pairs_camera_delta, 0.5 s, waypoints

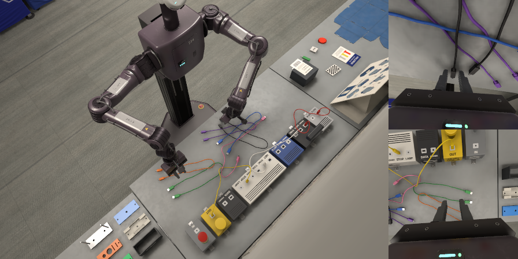R -65 209 1287, 27 60 76, -74 63 -24, 30. L 177 -66 1616, -22 20 96, -64 71 -29, 26. Base. Camera 1438, -10 -46 -88

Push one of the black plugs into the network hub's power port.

R: position x=+0 y=+0 z=+0 rotation rx=+0.2 ry=+0.0 rz=+0.5 | L: position x=+0 y=+2 z=+4 rotation rx=-0.2 ry=-0.1 rz=+0.1 grip=-26 | base forward=+0 left=+0 turn_left=+0.0
